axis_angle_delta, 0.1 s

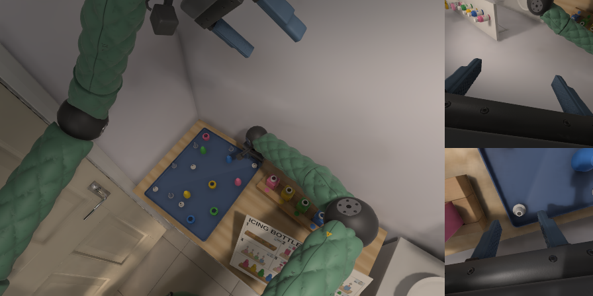R 884 -259 73, 0 0 -100, 48 88 0, 57. L 659 -282 911, 0 -75 -67, 42 61 -68, 110. Base. Camera 335 -315 1169, 46 17 -87, 25 -97 -6

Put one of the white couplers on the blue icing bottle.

right position: 0.0 -0.1 -1.7; rotation: -0.05 -1.00 0.05 0.2; gripper: 3.0
left position: -0.1 -0.1 0.2; rotation: -0.10 -0.76 0.65 0.1
base: 0.0 0.0 0.0
